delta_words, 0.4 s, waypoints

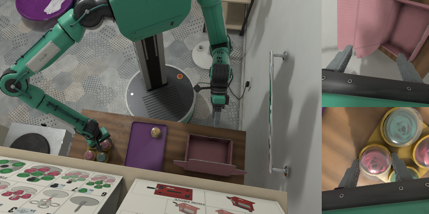R -387 1359 342, 11 98 -15, -81 1 -59, 59. L 170 1066 369, -6 68 -73, 5 73 68, 86. Base. Camera 1380, -6 92 38, 100 6 0

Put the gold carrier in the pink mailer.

R right 1 up 56 near 2 tipaway 0 close 9 L right 61 down 6 near 74 tipaway 8 tipleft 1 B500500500
